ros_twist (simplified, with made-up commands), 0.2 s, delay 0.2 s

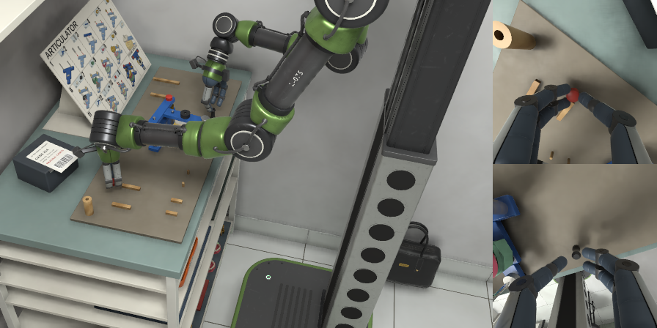R 411 -226 928, 0 1 -100, -25 -97 -1, 22, tips 0 -20 145, 12 19 146, -12 19 147. L 587 136 904, 0 0 -100, 51 -86 0, 10, tips 0 14 144, 12 -15 146, -12 -13 146. Base. Camera 102 1089 1947, 10 -72 -68, -97 -21 8

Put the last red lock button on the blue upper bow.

right_twist: {linear: {x: 0.000, y: 0.000, z: 0.000}, angular: {x: 0.00, y: 0.00, z: 0.00}}
right_gripper: {position: 0.022}
right_thumb: {thumb_x: 0.000, thumb_y: 0.000, thumb_z: 0.000}
right_index: {index_x: 0.000, index_y: 0.000, index_z: 0.000}
right_middle: {middle_x: 0.000, middle_y: 0.000, middle_z: 0.000}
left_twist: {linear: {x: -0.066, y: -0.199, z: 0.172}, angular: {x: 0.00, y: -0.01, z: -0.15}}
left_gripper: {position: 0.000}
left_thumb: {thumb_x: 0.000, thumb_y: 0.000, thumb_z: 0.000}
left_index: {index_x: 0.000, index_y: 0.000, index_z: 0.000}
left_middle: {middle_x: 0.000, middle_y: 0.000, middle_z: 0.000}
cmd_vel: {linear: {x: 0.000, y: 0.000}, angular: {z: 0.00}}
